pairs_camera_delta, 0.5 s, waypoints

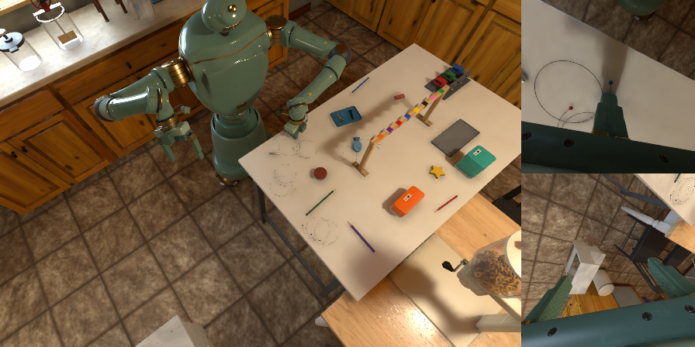R -255 -58 1004, 28 78 56, 91 -3 -42, 110. L 161 -174 1367, 6 47 88, 65 -69 32, 0. Base. Camera 1153, -6 -47 -88

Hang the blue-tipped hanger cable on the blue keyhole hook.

R: position x=+0 y=+0 z=+0 | L: position x=+23 y=-80 z=-179 rotation rx=-8.0 ry=+19.5 rz=+19.6 grip=+1 | base forward=+0 left=+0 turn_left=+0.0
